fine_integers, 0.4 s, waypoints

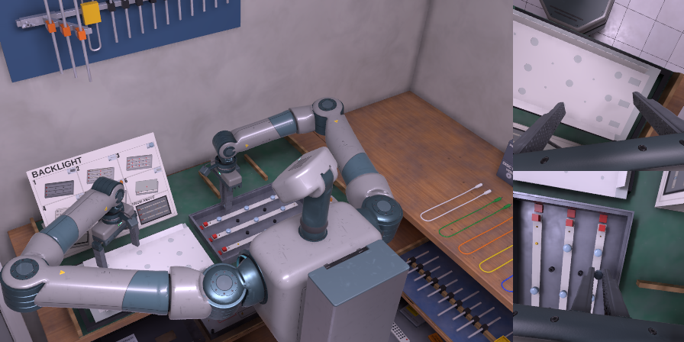R 578 -46 75, 1 0 -100, 100 1 1, 16. L 483 362 129, 0 0 -100, -50 87 0, 128. Base. Camera -662 613 1393, 65 -41 -64, -51 -86 2
57750,-4563,7530,22021,22252,68,1577,48261,36208,12861,-8154,30326,-6,12800,0,0,0

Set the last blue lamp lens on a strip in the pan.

45958,-1998,7340,22085,22316,-26,0,48252,36192,12875,-8151,30325,-13,12800,0,-5,-2
